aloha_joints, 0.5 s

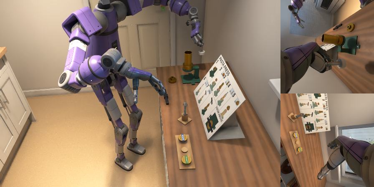R joints 43 54 -7 106 -122 71 129, 537 -369 371, 57 -40 -72, 57 82 0, 96, tips 15 -12 123, 21 106 124, 4 106 125, -13 107 122. L joints 25 86 -34 86 143 -48 -136, 431 437 221, 64 1 -77, -1 100 0, 9, tips 15 -34 124, 24 -58 125, 6 -59 126, -10 -43 56. Torso joints 530. Base. Camera 1013 -1019 1014, -49 62 -61, 82 56 -9
[0.437, 1.507, -0.600, 1.506, 2.500, -0.831, -2.367, 0.09, 0.015, -0.034, 0.124, 0.024, -0.058, 0.125, 0.006, -0.059, 0.126, -0.010, -0.043, 0.056, 0.753, 0.949, -0.126, 1.842, -2.128, 1.233, 2.251, 1.00, 0.015, -0.012, 0.123, 0.021, 0.106, 0.124, 0.004, 0.106, 0.125, -0.013, 0.107, 0.122, 0.530, 0.000, 0.000, 0.000]

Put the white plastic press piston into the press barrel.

[0.636, 1.443, -0.493, 1.555, 2.349, -1.266, -2.302, 0.00, 0.017, -0.048, 0.120, 0.022, -0.051, 0.123, 0.006, -0.052, 0.123, -0.010, -0.042, 0.056, 0.752, 0.949, -0.126, 1.841, -2.128, 1.232, 2.250, 1.00, 0.015, -0.012, 0.123, 0.021, 0.106, 0.124, 0.004, 0.106, 0.125, -0.013, 0.107, 0.122, 0.530, 0.000, 0.000, 0.000]
